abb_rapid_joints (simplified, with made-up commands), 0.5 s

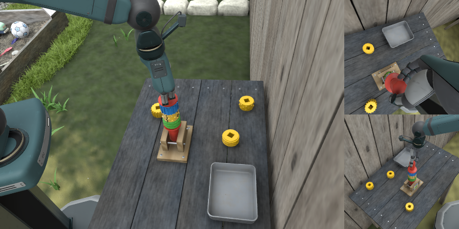R joints 2 14 104 61 90, 532 20 1047, 4 60 -80, -1 -80 -60, 38, tips 16 20 124, 21 73 125, 3 74 124. Torso joints 606. Camera 481 -560 1533, 7 69 -72, 97 -22 -12
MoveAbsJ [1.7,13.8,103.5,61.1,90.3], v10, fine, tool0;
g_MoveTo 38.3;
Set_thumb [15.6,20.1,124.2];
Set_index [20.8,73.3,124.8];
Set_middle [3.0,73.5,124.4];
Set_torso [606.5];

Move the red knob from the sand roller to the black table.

MoveAbsJ [0.9,12.5,105.2,49.1,30.5], v100, fine, tool0;
g_MoveTo 15.7;
Set_thumb [16.5,50.7,115.2];
Set_index [20.1,50.5,118.7];
Set_middle [4.1,60.3,120.9];
